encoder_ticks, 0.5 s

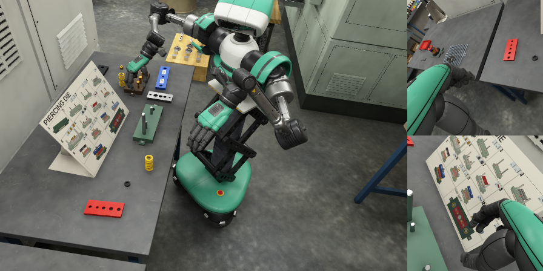R joints 101 73 -88 133 -118 71 -107, 453 -186 1041, 5 16 -99, 100 -9 4, 41, tips 15 19 125, 24 75 126, 7 75 126, -10 41 65, -22 40 58. L joints 70 59 -23 104 65 -104 25, 500 339 1189, 0 -1 -100, -100 0 0, 96, tips 15 12 123, 21 -106 124, 4 -106 125, -13 -107 122, -28 -104 102. Torso joints 272. Base. Camera 964 806 1849, -50 -51 -70, -78 61 11
3195,2877,1041,3564,706,2857,834,41,15,19,125,24,75,126,7,75,126,-10,41,65,-22,40,58,2845,2716,1792,3237,2788,861,2333,96,15,12,123,21,-106,124,4,-106,125,-13,-107,122,-28,-104,102,272,0,0,2048

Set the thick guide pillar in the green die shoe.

3193,3220,1060,3601,879,2713,602,41,16,19,125,24,75,126,7,74,126,-10,40,66,-21,39,60,2844,2716,1791,3237,2788,862,2333,96,15,12,123,21,-106,124,4,-106,125,-13,-107,122,-28,-104,102,272,0,0,2048
